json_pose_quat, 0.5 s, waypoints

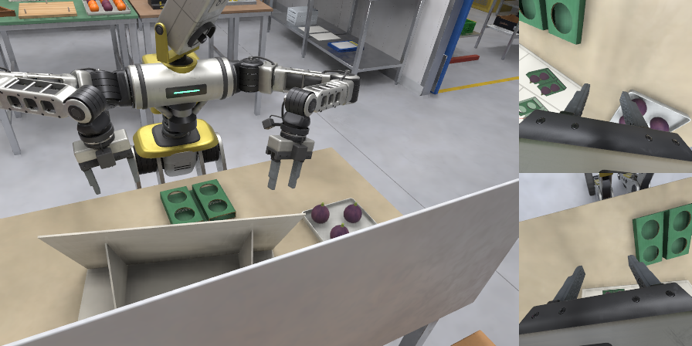R 353 -234 127, -1 13 -99, -3 99 13, 78. L 457 152 106, 24 -23 -94, -11 96 -26, 55. Base. Camera 1113 -237 712, -71 35 -61, 39 92 7
{"right": {"position": [0.353, -0.234, 0.127], "rotation": [0.002, 0.014, -0.998, -0.066], "gripper": 0.078}, "left": {"position": [0.457, 0.152, 0.106], "rotation": [0.112, -0.071, 0.983, -0.126], "gripper": 0.055}, "base": [0.000, 0.000, 0.000]}

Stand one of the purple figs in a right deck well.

{"right": {"position": [0.350, -0.282, 0.148], "rotation": [0.006, 0.014, -0.996, -0.087]}, "left": {"position": [0.510, 0.233, 0.100], "rotation": [0.170, -0.100, 0.980, 0.013], "gripper": 0.060}}
